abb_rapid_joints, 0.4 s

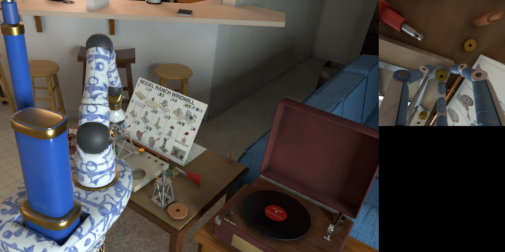R joints -29 42 -6 106 8 32 42, 475 189 60, 0 0 -100, 92 -40 0, 40, tips 0 -28 147, 24 14 147, -24 14 147. Torso joints 539. Base. Camera -779 -643 1009, 81 30 -51, 39 -92 8
MoveAbsJ [-29.3,41.8,-6.1,106.1,7.7,32.1,41.6], vmax, fine, tool0;
g_MoveTo 39.8;
Set_thumb [0.0,-28.1,146.8];
Set_index [24.0,14.2,147.0];
Set_middle [-24.0,13.8,146.9];
Set_torso [538.6];
Set_base [0.0,0.0,0.0];

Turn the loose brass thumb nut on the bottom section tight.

MoveAbsJ [-26.5,42.3,-6.0,104.8,7.4,33.0,39.2], vmax, fine, tool0;
g_MoveTo 40.4;
Set_thumb [0.0,-28.2,146.8];
Set_index [24.9,13.7,147.0];
Set_middle [-24.7,14.0,146.8];
